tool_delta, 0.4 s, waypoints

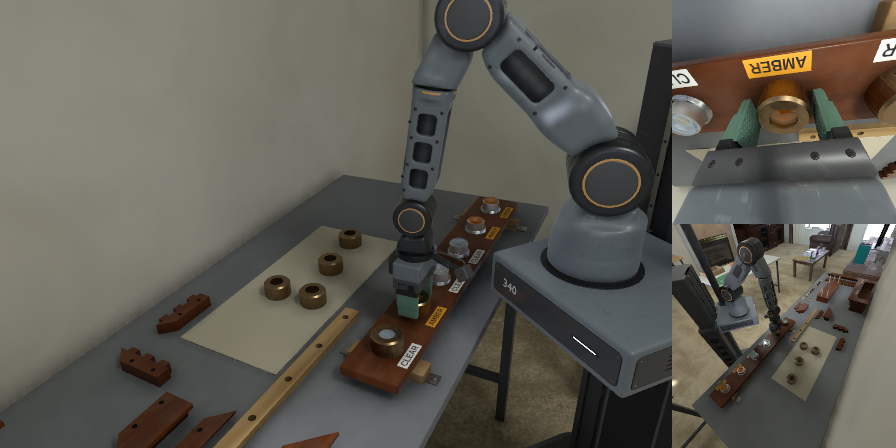R 115 608 868, 0 100 0, -47 0 -88, 65. Base. Camera 1474, -3 45 89, 100 6 0

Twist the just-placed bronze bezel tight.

R500500500500500389500 B500500500
